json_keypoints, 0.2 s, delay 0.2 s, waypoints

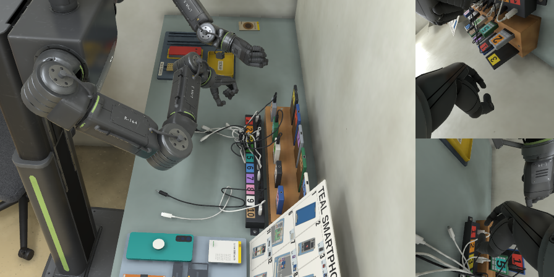R 436 169 103, 40 -24 -88, 54 84 1, 9, tips 14 24 90, 15 55 92, 6 36 62, -8 34 55, -18 33 50. L 548 294 191, 96 23 -14, -23 97 0, 6, tips 14 -26 90, 15 -53 92, 5 -37 62, -9 -34 55, -18 -32 50. Base. Camera 492 -991 1109, -7 70 -71, 99 11 0
{"right": {"points": [388.1, 197.5, 208.9, 428.4, 156.5, 102.5, 443.9, 181.0, 103.0], "thumb": [14.5, 24.2, 90.5], "index": [14.7, 55.2, 91.5], "middle": [5.5, 36.4, 62.0], "ring": [-8.1, 33.6, 55.4], "little": [-17.8, 33.2, 50.4]}, "left": {"points": [432.4, 267.1, 207.5, 545.2, 306.8, 191.2, 551.1, 281.7, 191.2], "thumb": [14.2, -26.4, 90.5], "index": [15.1, -52.9, 92.1], "middle": [5.0, -36.6, 62.1], "ring": [-8.7, -34.1, 55.4], "little": [-18.3, -32.5, 49.9]}, "base": [0.0, 0.0, 0.000]}

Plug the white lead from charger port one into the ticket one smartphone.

{"right": {"points": [417.2, 188.5, 171.2, 430.5, 155.0, 55.8, 450.9, 175.9, 55.8], "index": [14.4, 55.0, 91.7], "middle": [5.5, 37.3, 61.4], "ring": [-8.1, 33.6, 55.2], "little": [-17.6, 33.2, 50.5]}, "left": {"points": [432.5, 267.5, 207.9, 545.1, 307.4, 190.9, 551.0, 282.2, 190.9], "thumb": [14.3, -25.1, 90.7], "index": [15.0, -53.3, 91.4], "middle": [4.7, -36.7, 62.0], "ring": [-8.8, -34.5, 54.7], "little": [-17.7, -32.6, 49.3]}, "base": [0.2, 0.5, 0.000]}
